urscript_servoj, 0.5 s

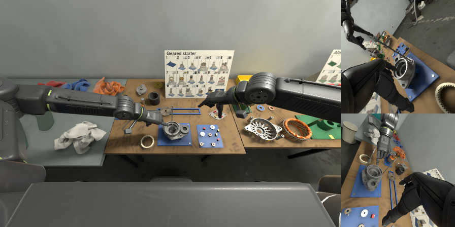R joints 97 72 -104 132 82 -46 8, 409 -168 218, 0 0 -100, 58 82 0, 60, tips 13 -11 103, 13 88 104, 5 36 63, -9 33 57, -18 33 52. L joints 93 48 -121 125 70 -25 -11, 392 66 118, 19 -4 -98, 1 100 -4, 60, tips 13 10 103, 13 -89 104, 5 -36 63, -8 -34 55, -18 -33 50. Torso joints 744. Base. Head 0 56. Camera 124 0 622, 56 0 -83, 0 -100 0
servoj([1.6871, 1.2503, -1.8097, 2.3109, 1.4225, -0.8051, 0.1430]) # right
rq_move(65) # right
set_thumb([0.013, -0.011, 0.103]) # right
set_index([0.013, 0.088, 0.104]) # right
set_middle([0.005, 0.036, 0.063]) # right
set_ring([-0.009, 0.033, 0.057]) # right
set_little([-0.018, 0.033, 0.052]) # right
servoj([1.6187, 0.8374, -2.1130, 2.1749, 1.2151, -0.4355, -0.1926]) # left
rq_move(64) # left
set_thumb([0.013, 0.010, 0.103]) # left
set_index([0.013, -0.089, 0.104]) # left
set_middle([0.005, -0.036, 0.063]) # left
set_ring([-0.008, -0.034, 0.055]) # left
set_little([-0.018, -0.033, 0.050]) # left
set_torso([0.744])
set_base([0.000, 0.000, 0.0000])
set_head([0.0004, 0.9784])

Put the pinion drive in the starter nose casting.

servoj([1.5842, 1.0110, -1.8282, 2.1409, 1.3509, -0.7071, 0.0710]) # right
rq_move(67) # right
set_thumb([0.013, -0.010, 0.103]) # right
set_index([0.014, 0.089, 0.104]) # right
set_middle([0.005, 0.036, 0.062]) # right
set_ring([-0.009, 0.033, 0.056]) # right
set_little([-0.018, 0.032, 0.050]) # right
servoj([1.6855, 0.9922, -2.0778, 2.2025, 1.2255, -0.5196, -0.0775]) # left
rq_move(150) # left
set_thumb([0.013, -0.008, 0.105]) # left
set_index([0.013, -0.071, 0.106]) # left
set_middle([0.005, -0.036, 0.062]) # left
set_ring([-0.009, -0.034, 0.055]) # left
set_base([0.000, 0.000, -0.0002])
set_head([0.0012, 0.9760])
